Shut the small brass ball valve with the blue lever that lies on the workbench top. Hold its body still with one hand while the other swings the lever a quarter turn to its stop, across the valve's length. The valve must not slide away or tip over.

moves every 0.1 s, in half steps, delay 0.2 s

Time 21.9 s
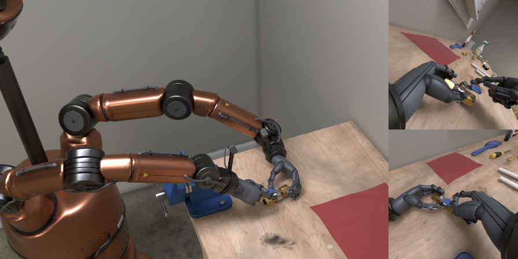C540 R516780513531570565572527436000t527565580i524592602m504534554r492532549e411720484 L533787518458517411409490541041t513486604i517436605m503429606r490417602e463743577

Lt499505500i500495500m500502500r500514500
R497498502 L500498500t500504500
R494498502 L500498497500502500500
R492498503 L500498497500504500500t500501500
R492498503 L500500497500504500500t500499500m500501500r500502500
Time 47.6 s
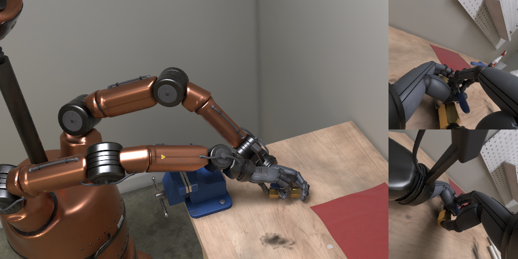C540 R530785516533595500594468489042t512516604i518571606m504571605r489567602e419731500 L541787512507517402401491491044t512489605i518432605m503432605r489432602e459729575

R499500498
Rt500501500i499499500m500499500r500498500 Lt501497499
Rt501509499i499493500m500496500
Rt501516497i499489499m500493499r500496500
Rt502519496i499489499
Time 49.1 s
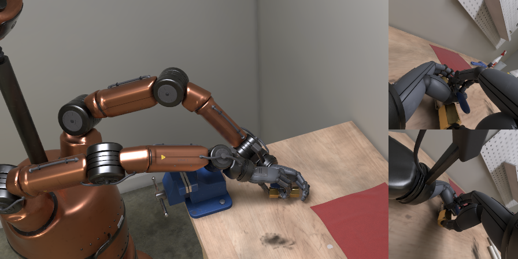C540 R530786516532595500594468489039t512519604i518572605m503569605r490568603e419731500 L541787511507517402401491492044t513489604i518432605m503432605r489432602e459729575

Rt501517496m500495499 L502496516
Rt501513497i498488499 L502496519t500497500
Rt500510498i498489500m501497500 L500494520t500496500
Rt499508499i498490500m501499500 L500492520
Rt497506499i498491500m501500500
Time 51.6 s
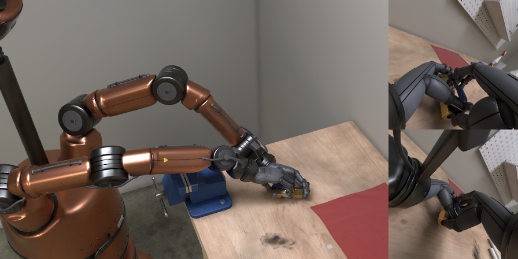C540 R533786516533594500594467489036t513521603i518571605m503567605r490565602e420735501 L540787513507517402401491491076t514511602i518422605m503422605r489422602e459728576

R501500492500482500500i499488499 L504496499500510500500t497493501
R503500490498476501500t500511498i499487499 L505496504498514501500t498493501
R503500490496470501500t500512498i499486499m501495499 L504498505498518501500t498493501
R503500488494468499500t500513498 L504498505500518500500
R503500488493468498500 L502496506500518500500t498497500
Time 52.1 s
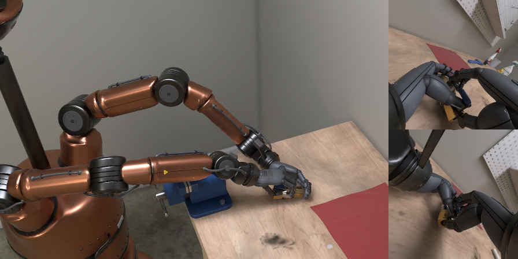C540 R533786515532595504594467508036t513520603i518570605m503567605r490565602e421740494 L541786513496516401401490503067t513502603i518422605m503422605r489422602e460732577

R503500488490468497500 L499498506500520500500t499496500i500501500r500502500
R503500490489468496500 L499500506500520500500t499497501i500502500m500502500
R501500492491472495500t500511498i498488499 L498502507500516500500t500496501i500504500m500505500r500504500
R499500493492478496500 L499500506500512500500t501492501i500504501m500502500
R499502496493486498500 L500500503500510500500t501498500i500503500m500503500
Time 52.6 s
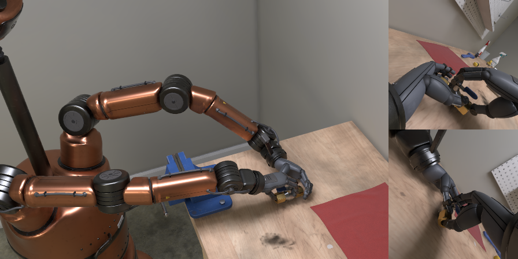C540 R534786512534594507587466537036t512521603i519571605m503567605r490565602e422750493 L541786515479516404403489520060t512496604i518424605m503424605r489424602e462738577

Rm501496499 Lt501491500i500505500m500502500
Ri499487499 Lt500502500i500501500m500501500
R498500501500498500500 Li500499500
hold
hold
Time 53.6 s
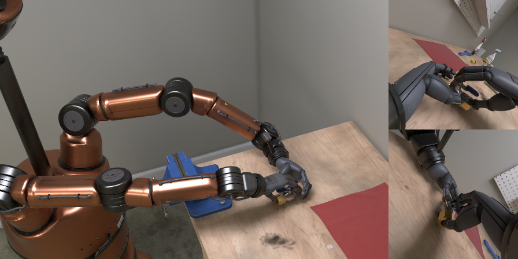C540 R534786511534594507583466544036t513521603i519572605m503568605r490565602e422752496 L540786515475516405403490524054t512494605i518427605m503427605r489426602e462741577

R494500495t500498500i499500500m500501500r500502500 L497500500t500499500r500501500
R494494495t499487501i500507500m500508500r500510500 L497500500500498500500t500500499m500501500
R495486496500502500500t500485502i499506500m500505500r500506500 L498500501t500501500m501500500r500503500
R493474498501508504500t500477501i499508500m500507500r500509500 L500500503502496499500t501490500i500506500m500503500
R492462496505516509500t500481500i499501500m500502500r500504500 L501500507t500496500i500504500m500504500r500504500
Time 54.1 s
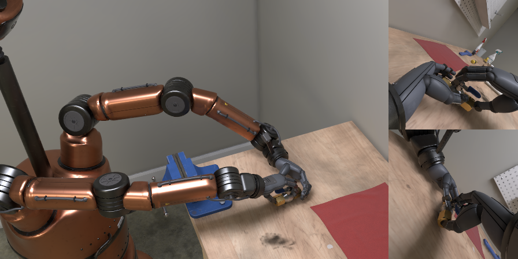C540 R533785511534594507584466543051t513513604i518578606m503574605r490573602e421750490 L540787515475516404403489523054t512494604i518427605m503427605r489427602e462740577

R491468492507524512500t500482498i500501500m500505501r500507500 L499498508500496500500t501486499i500507500
R489482483508530514500t500496500i500499500 L499500508500494500500t502474494i500514498m500509498r500504500
R488494474509532515500t500503500m500503500 L498498507500494500500t502468491i499518497m500511498
R485500468511532517500 L496500508500496500500t501478493m500511498r500504500
R482510476509530515500 L498500507500496500500t498517503i500493501m500499501
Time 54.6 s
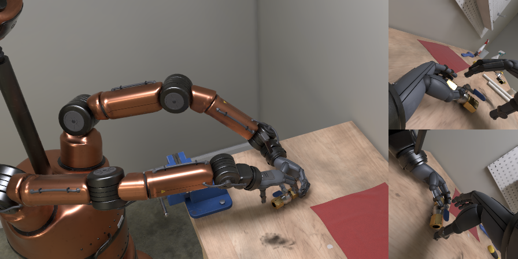C540 R530779506525597506595475520074t513494604i518581606m503580606r490581602e419741488 L540787517480517403402490518017t514469601i517442604m503436604r489432602e462737578

R476518488508528514500 L496500505500496500500t498525507i501490503m500497502r500503500
R479518496509522511500 L495500504500496500500t498528506i501490502
R487512500506516508500 L497498502500496500500t499511502r500502500
R494506499502510506500e498502501 Lt500502500m500501500
Lt500497500
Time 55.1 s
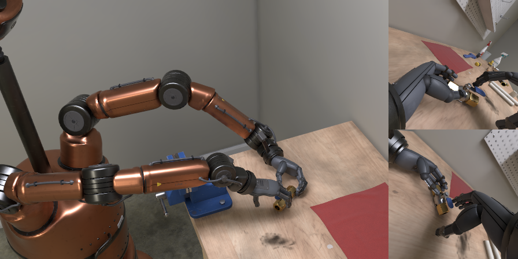C540 R525783503515598509599485495070t513498604i518580606m503580605r490581602e418735487 L539787518484517403402490515038t513487605i518437605m503436606r489435602e461734580

R500500500500500500500
hold
hold
R496500498500498500500 L499500496
R494500495500496500500 L498500491
R491498495500496500500 L496500488
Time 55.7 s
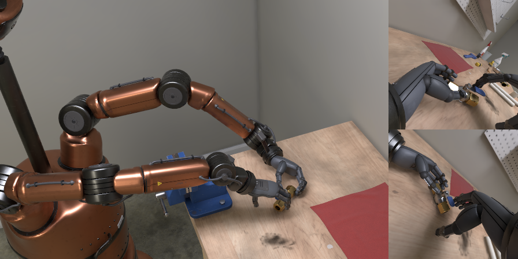C540 R524784503514599509599486495070t513498604i518580606m503580605r490581602e418735486 L539787518484517403402490515035t513485605i518437605m503437606r489436602e461734579

R489498496500496500500 L491500489
R492500499 L492500493
R494500499
hold
hold
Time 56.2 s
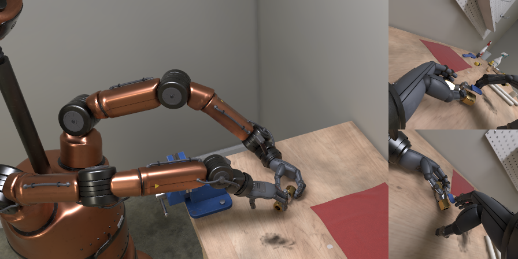C540 R522784502514599509599486497070t513498604i518580606m503580605r490581602e416734483 L538787515484517403402490515035t513484605i518437605m503437606r489436602e461734579

R498498501
hold
Lt500499500m500501500r500502500
Lt500493499i500503500m500502500
L497498500t500495500i500505500m500505500r500505500
R498500501 Lt500499500i500503500m500502500
R497500502 L499498498t500496499i500502499m500502499r500505500
R495498504 Lt501490497i500504499m500502499r500502499
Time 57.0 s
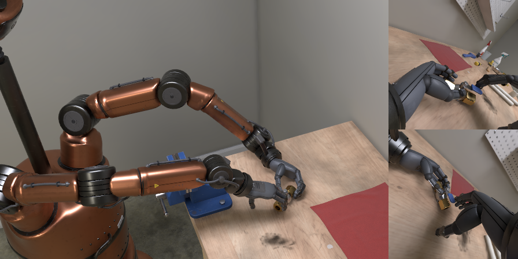C540 R522784502514599509599486497070t513498604i518580606m503580605r490581602e416733483 L538787515484517403402490515028t513480605i518440605m503440606r489439602e461733579

R494498505 L500500497t501491498i500502499m500501499r500502499
R494498505 Lt500491498i500503500m500502500r500502499
R495500504 L503502498500498500500t500490498i500502500r500502499
Ri501498500 Lt501488497i500503499m500503499
Ri501497500 Lt501486497i500504499
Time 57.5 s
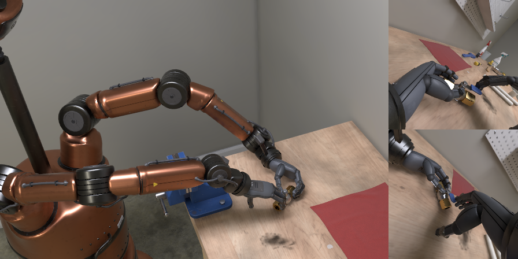C540 R521784503514599509599487497071t513498604i517583605m503580605r490581602e415732482 L538787515484517403402490515023t513479604i518443604m503442605r489440602e461734578

R498498504i502495501 Lt501484496i500504499m500503499
Lt501483495i500504499m500504499
Ri502494501 Lt502479493i499505499m500506498r501505499
R498498507i502493501 L502502499t503469486i499510496m500510496r501506499
R496498511i502492501 L503502498t503468485i499509496r501507498
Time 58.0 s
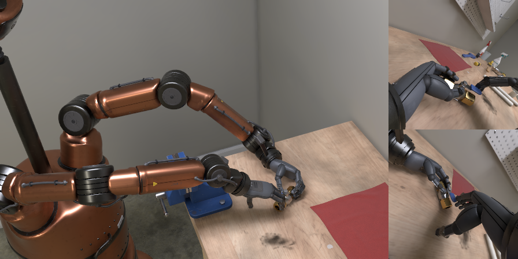C540 R521784503514599509599487496072t513498604i517584604m503580605r490581602e415732482 L538787515484517403402490515019t513477604i518449603m503442605r489438602e461734578

R494500515i503491502 L505502496500498500500t503466485i500509497m501513496
R492500516i503490502 L504502495r500508498
R494500518502500499500i504489502 L504504492t503467485m501515495r500508498
R494498518i504487503 Lt503467484
R494498518i504485503 Lt503466484
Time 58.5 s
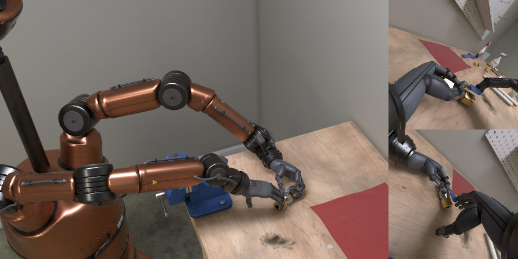C540 R520784504514599509599487495073t513498604i515586604m503580605r490581602e415730483 L538787515483516403402490515012t514475604i517459600m504442606r490437602e461735578

Ri504484503 L503504490
Ri505482503
Ri505481503
Ri505480503
Ri505479503
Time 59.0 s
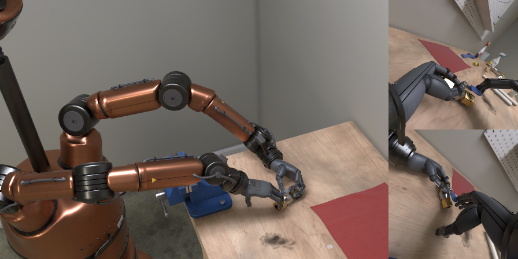C540 R520784504514599509599486493073t513498604i515586604m503580605r490581602e415729483 L538787515483516403402490516012t514476604i517460600m504442606r490437602e461735578

Lt504463480i500503498m500516493r500509498
R494500522500496500500i506479502 L504504489t504460478i500504498
R491500527500498500500i506479502 Lm500517493
R489500531502498499500 L505506486t505459477i500504498m500516494r501507498
R491502535503498500500i506478502 Lt505459476
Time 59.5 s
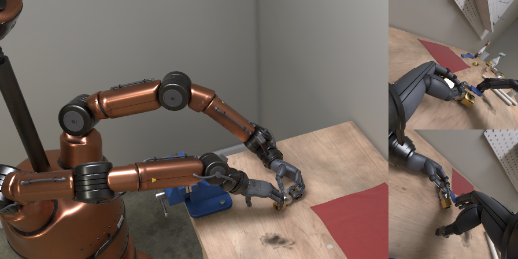C540 R520784504514599509599487492072t513498604i515584605m503580605r490581602e415729483 L538787515482515403402491517011t513476604i517461599m504442606r489437603e461736578

R491502535503498500500 L505506484m499516493
R493502533501496502500i507477501
Ri507476501
R493504531i507475501
Ri507475501 L505508481
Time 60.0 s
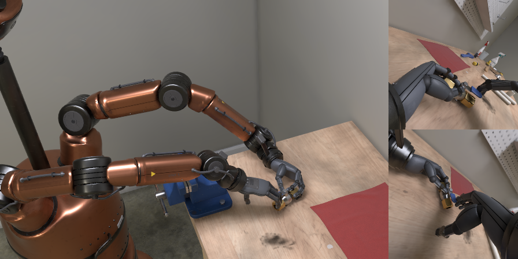C540 R519784505514599509598487486072t513498604i515584604m503580605r490581602e415727485 L538787515481515403402490517011t513477604i517463598m504442607r489436602e461736578

Ri507474501
hold
R493504533502492499500i507473501 L507508479
R492504539502496499500 L506508478
R492502542502496499500i507472501 L506508475
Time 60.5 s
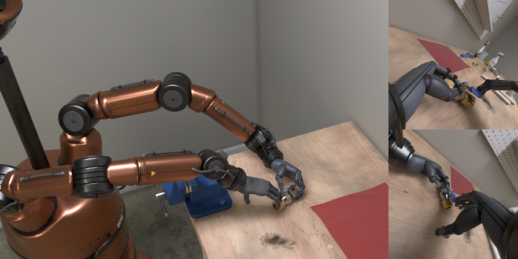C540 R519784505514599509598487486071t513498604i515583604m503580605r490581602e415727485 L538787515481515403402490518012t513477604i517463598m504442607r489436602e461736578

R490504543500496500500i508471501 L508508474
R492504542
Ri508470501
hold
Ri507471500 L505508474
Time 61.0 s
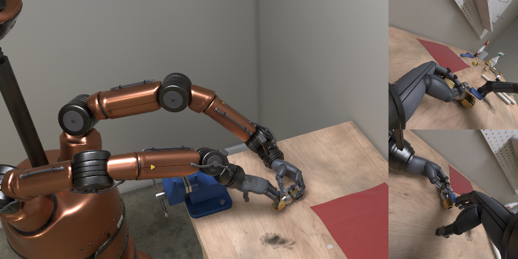C540 R518784507516598508597486480071t513498604i515582605m503580605r490581602e414725488 L538787515481515403402490518012t513477603i517463598m504442607r489436602e461737578

Ri507472500
hold
hold
Ri507475499
hold
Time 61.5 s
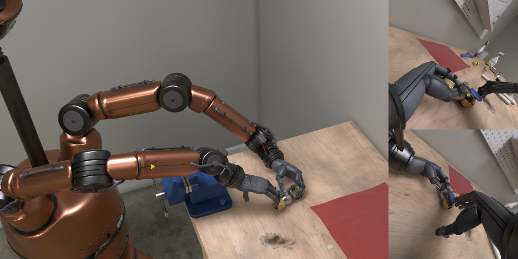C540 R518784507516598508597486480069t513498604i517578606m503580605r490581602e414725488 L539787515481515403402490518012t513477603i517463598m504442607r488436602e461737578

Ri506478499
hold
Ri505481500
Ri506482500
Ri506483500
Ri506483500
Ri506483500
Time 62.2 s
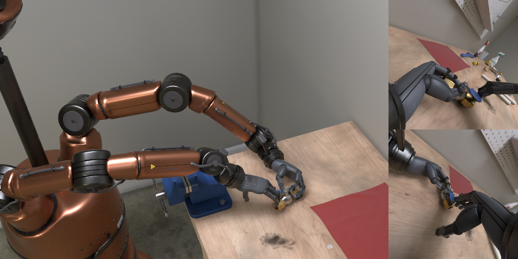C540 R518784507516598508597486481068t513498604i519577606m503580605r490581602e414725488 L539787515481515403402490518012t514477603i517463598m504442607r488436602e461737578

Ri506484500
R497504538502492499500i506485500
R496504544500498497500 L502508473
R495506549499502498500i506485501 L501508472
R498506552498504497500i506485501 L499508470
R499506554498504497500 L498508468
R500506556498504497500 L497508467
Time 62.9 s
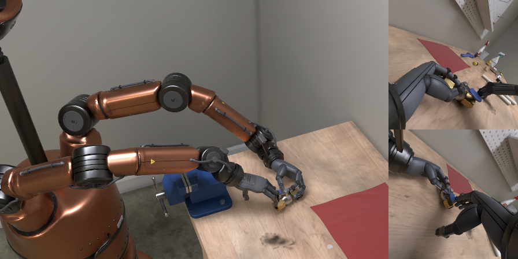C540 R518784509518598506595484473070t513498604i517580605m503580605r490581602e415722493 L539787515481515403402490517012t514477603i518463598m504442607r488436602e461737578

R500506556498502497500 L497510467
R501504553499498498500 L494510466
R501504550500492500500
Ri510479502
hold
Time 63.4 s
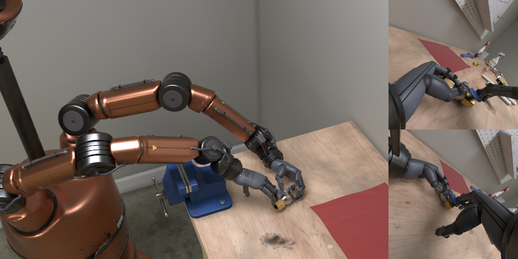C540 R519784511521598500590481460071t513498604i514583604m503580605r490581602e416722499 L538787515482515403402490517012t514476603i518462598m504441607r488436602e461736578

Ri510478502
hold
R498504547500488500500i511477502
R496504551500492500500i511476501
R496504554501494502500
R497506555501494502500i511475501 L494510466
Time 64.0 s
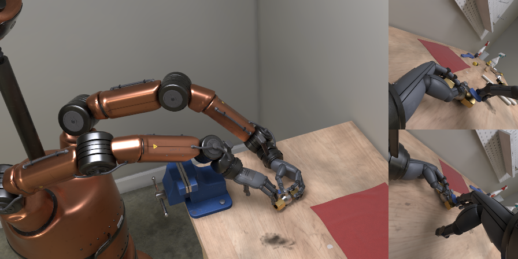C540 R519784511521598500589481459072t513498604i514584604m503580605r490581602e416722500 L538787515482515403402490517012t514476603i518462598m504441607r488436602e461736578

R497506555501494502500i511475501
R498504552501494502500
R500504548i511475501
R500504546
R500504543500486500500
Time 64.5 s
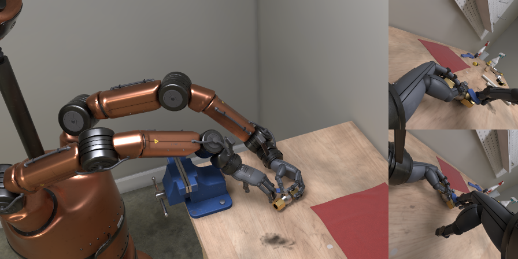C540 R518785515520598499585482451071t513498604i515582605m503580605r490581602e416723504 L538787515482515403402490517012t514476603i518462598m504441607r488435602e461736578

hold
hold
hold
Ri510480501
Ri510482501
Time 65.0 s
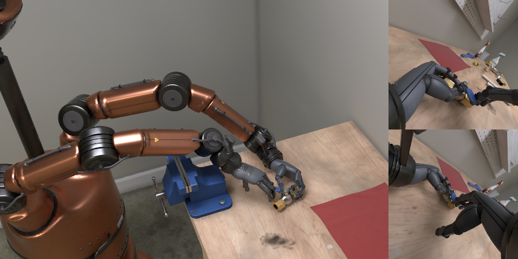C540 R518784515521598498585481452068t513498604i516577606m503580605r490581602e416723505 L538787515482515403402490517012t514476603i518462598m504441607r488435602e461736578

Ri509484500
Ri508486500
Ri499510499m503499500 Lt502466479i499507497m501521491r501507499
Ri494518499m501500500 L499508496t502472482i498513494m501512495r500504500
Ri493518499 Lt504481488i497517492m500505499r500503500
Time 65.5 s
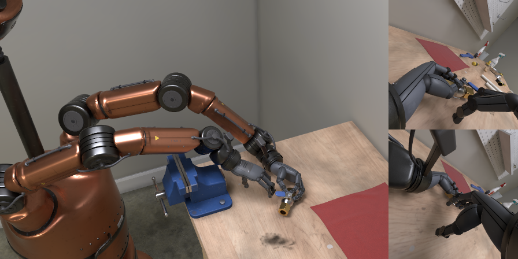C540 R518785520521598500587481455060t513498604i527560606m502581605r489581602e416723506 L538787511482515403402490516000t517462600i519456601m503449604r490442601e461736577

Lt503492496i497512495m500502501
R498492494i496504499 L500498500t503495498i498510496m500501501
R496476488500498500500 L501494502t502506504i499503500m500497502r499502501
R499466473498496501500i498501500 L502492503t501522509i500492502m500490503r499500501
R509468453498492504500 L502492506t501528510i500489503m499488503r499499501
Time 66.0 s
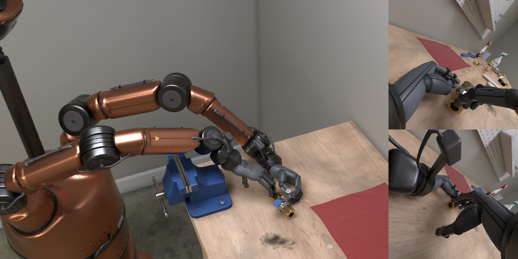C540 R518784519520598500588482457070t513498604i519580605m503580605r490581602e415721505 L538788511484516403402490514000t511448594i517457602m503458602r490446601e461735576

R520478434500490503500 L504492505t500530510i501487503m499487503r500496501
R525494422500490503500 L502490503m500489502
R523508429498490504500 L502492503t500516502i500492501m501492501r500495500
R518522448498490504500
R508526474 L500498503500498500500t501505500i499496499m501495500r500495500
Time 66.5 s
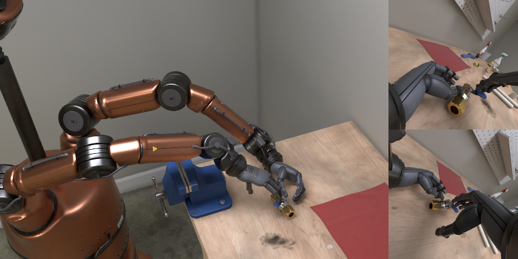C540 R522779503517598500592484464070t513498604i518581605m503580605r490581602e416726495 L539786512485517403401490514020t512477604i518443606m502444605r489443602e461734577

R496520495500498500500 L498498504
R486510508e494488489 L496498505t501505501i500496500m500495500r500495500
R483504514e489480493 L496500505500498500500t500504500
R481502515500504500500e488476501 L496500505t500504500i500496500m500496500r500497500
R483498514502506499500e491478505 L496500505i500498500m500498500r500498500
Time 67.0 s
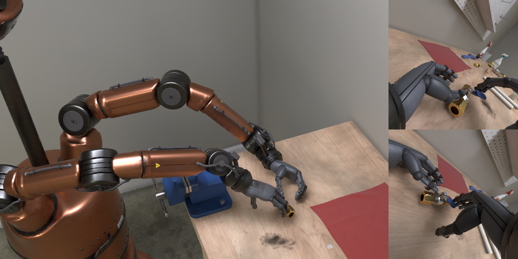C540 R522784499516599500593485468070t513498604i518581605m503580605r490581602e416727492 L539786513486517402401490513034t513484605i518437605m503437605r489436602e460733578

R484498515502508499500e493480508 L498498507500498500500
R484500518502510499500 L498498507
R483500521500512497500i500499500 L498498507500498500500
R484500522500512497500 L495500506500498500500
R486500524502512499500 L494500505500498500500
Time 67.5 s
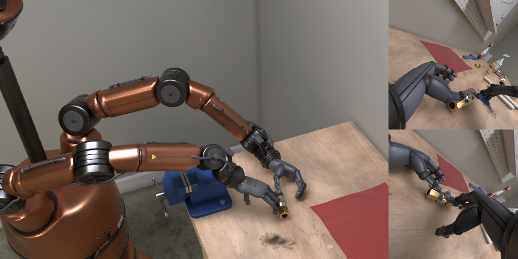C540 R518784504517598500591484461070t513498604i517581605m503580605r490581602e414721495 L538786514487517402401490511040t512487604i518434606m503434605r489434602e460731579

R488500524502512499500 L494500505500498500500
R493500523500510497500i501500500 L495500504500498500500
R495500519499508498500 L497498502
R497500515499506498500 L496498501
R499500508
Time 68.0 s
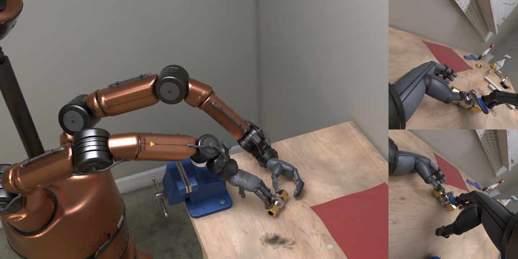C540 R515784510520598499585482451070t513498604i517580605m503580605r490581602e414718500 L537786516489517402401490509040t512487604i518434606m503434605r489434602e460730580

R500500503500502500500 L497498500
L497498500
hold
hold
hold
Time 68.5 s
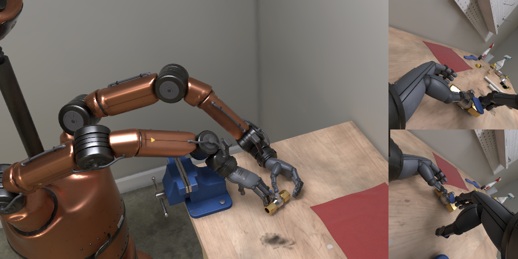C540 R515784511520598498584482449070t513498604i518580605m503580605r490581602e414719502 L536786516489517402401490509040t512487604i518434606m503434605r489434602e459729580

R496500498 L499502496500508500500
R493500498498502501500i499500500 L495502491500518500500t500499500i500501500r500501500
R490500500497504500500 L491504489500522500500t501494500i500504500m500502500
R488500504 L490506487500522500500t500499500i500501500m500501500r500502500
R489498506499502498500 L489504489500518500500t501490499i500506499m500503500r500502500
R494500505498504501500 L490500490500514500500t500501500i500500499m500501500
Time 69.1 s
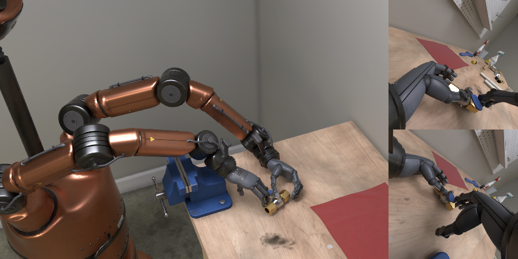C540 R513784511520598497583481448070t513498604i517581605m503580605r490581602e414718502 L535786514478517404403490520038t513486604i518435606m503435605r489434602e461733579

R496500505 L492498493500508500500t500501500
Ri501500500 L496498498500504500500i500498500
R501498502
hold
L500500500
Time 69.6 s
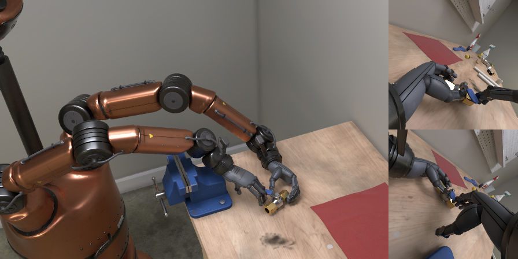C540 R512785512520598496582481446070t513498604i518580605m503580605r490581602e413717504 L532787512467516407406490531034t513484604i518437605m503437605r489436602e461737577

hold
Lr500503500
R498500501 L500500500t500494499i500502500m500502499
R500500503 Lt500495500i500504500m500505500r500505500
R501498504 L501502502r500503500
R499498506 Lt500497500i500504500m500504500r500501500
R499500506 L500500500t500502500i500503500m500504500
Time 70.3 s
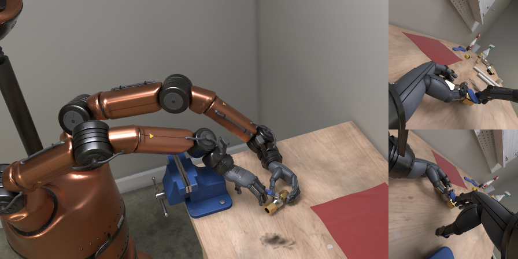C540 R512785513520598496582481446070t513498604i518581605m503580605r490581602e413717504 L533787512468516407406490531028t513481604i518440605m503440605r489440602e462737577

R501500507 L500500497i500503500m500504500
R502500506 L499502496i500503500
R502498506 L498502494t500496500i500501500m500500499r500501499
R501498504 Lt500487498i500503499m500501499r500502499
R500500503 Lt501480495i500506498m500503498r500503499
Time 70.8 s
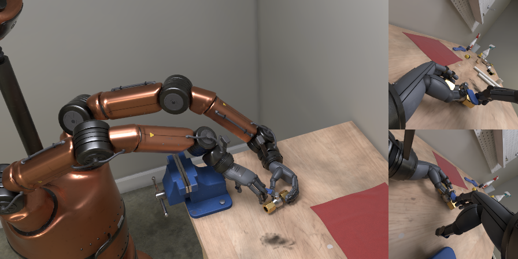C540 R512784514520598496582481446070t513498604i517581605m503580605r490581602e414717505 L533787512467516407406490531027t513483604i518444605m504444605r489439603e462738577

Lt501479494i500508497m500505498
Li500505498m500506498
Lt499487497i500502500m500506499r501503499
R499500498i501497501 L500500500t499497500i500498501m500502500r500501500
R496500495i501496501 L498498501t500503500i500496501m500499499r500499500
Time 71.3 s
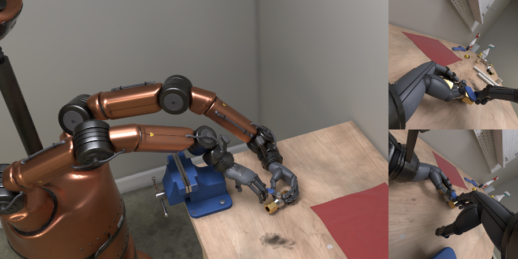C540 R512784514520598496582481446071t513498604i517583605m503580605r490581602e414717505 L533787511467516407406490532018t514478604i518452602m503442605r489438602e462738577

R495500496 L498498501500502500500t500504500i500495501m500498499r500498500
R494500499i501497501 L501498502500504500500t500501500i500499500m500501499r500501500
L502500503500506500500i500499500m500501500
R497498500 L501498504500506500500t500498500r500504500
L500498503500504500500
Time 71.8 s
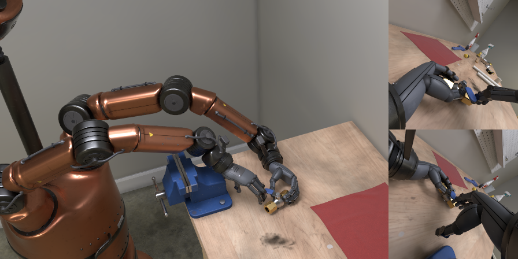C540 R512784514520598496582481446070t513498604i518579606m503580605r490581602e413716505 L533787512465516408406490534024t514481604i518448603m503441605r489437602e462739577

Ri500501499 Lm500501500r500502500
hold
Ri500502499 Lt499500500i500495502m500499500
Lt499493499i500498501m500501500r501502500
R500500500 Lt500485496i500503499m500503499r501503499
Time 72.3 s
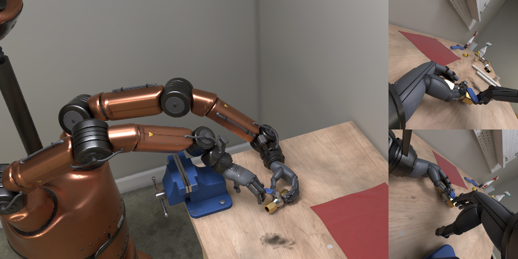C540 R511784514520598496582481446070t513498604i518579605m503580605r490581602e413716504 L533787512463516409407490536023t514480604i518447603m503442605r489440602e462740577

Lt501480495i500508498m500505499
Lt501483495r500504499
R500500503 Li500505499m500507498
Lt499487496i500504499m500509497r500505499
R501500504 L502502499t498487496
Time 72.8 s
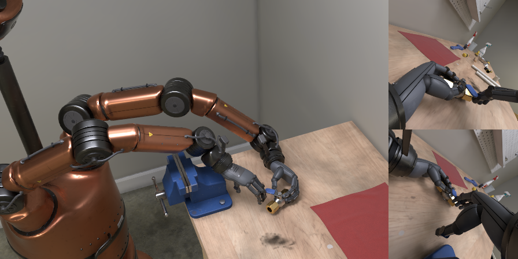C540 R511784514520598496582481446070t513498604i518581605m503580605r490581602e413716504 L533787512463516409407490536014t515473603i518451603m503442605r490439602e462740577

R502498503 Lm501510497
R504498505 Lt497486495i499504499r501505499
Ri500501500 L499504498
R501500504
Ri501502500
